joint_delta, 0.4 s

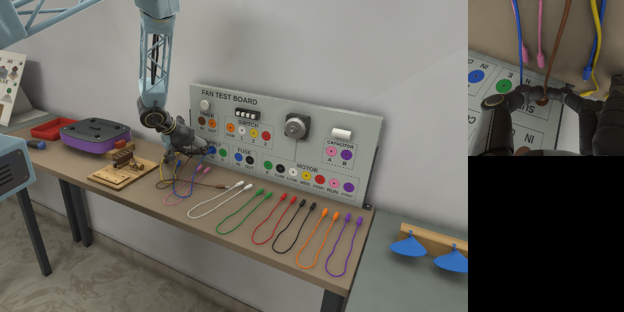R joints 24 63 24 109 34 -38 -150, 819 -97 52, 61 -21 -76, 3 97 -25, 0, tips 0 -14 158, 30 120 161, 0 8 159, -30 112 167. Torso joints 645. Camera -171 -590 601, 84 29 -45, 34 -94 2

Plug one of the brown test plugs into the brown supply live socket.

R488504492484509502493500t500511493i500492506m500485490r500487508
